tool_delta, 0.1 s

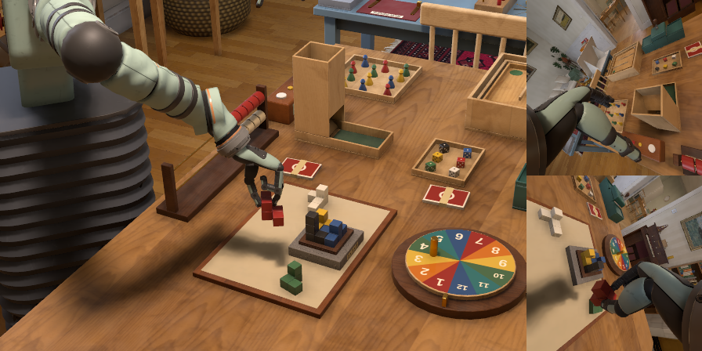R -35 888 1321, 1 97 -26, 100 -1 -2, 6, tips 13 25 104, 14 52 105, 5 37 55. L 7 702 1845, 0 100 0, -96 0 -28, 81, tips 13 10 103, 18 -89 104, 3 -89 105. Base. Camera 1038, -2 53 85, 100 5 0

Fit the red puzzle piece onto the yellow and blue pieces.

R517546485508500528494t502516494i502484494m500500499 L501500500 B500500500
